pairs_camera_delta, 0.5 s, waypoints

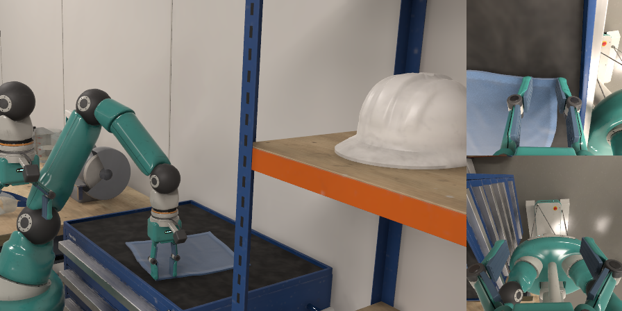R -407 128 1166, -4 97 22, -80 10 -59, 96. L -169 282 1497, -4 97 22, -89 7 -45, 34. Camera 1597, 4 -97 -22

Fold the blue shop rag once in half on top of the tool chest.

R: position x=+0 y=+0 z=+0 | L: position x=-1 y=+8 z=+3 rotation rx=+0.1 ry=+0.0 rz=-0.1
